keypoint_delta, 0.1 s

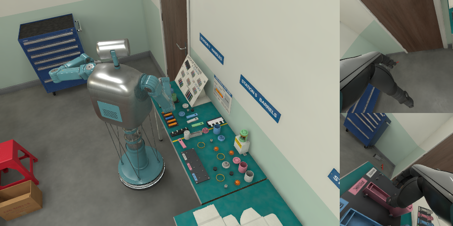R -180 1460 1787, -3 97 22, -28 -22 93, 38, tips 15 20 125, 21 73 125, 4 73 125. L -726 1291 1851, 0 100 0, -40 0 -92, 96, tips 15 12 123, 21 -106 124, 4 -106 125. Base. Camera 1536, -5 71 70, 100 7 0

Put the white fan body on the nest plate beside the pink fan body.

R500475500501501496499499504t500499500i500500500m500500500 L500500500 B500500500
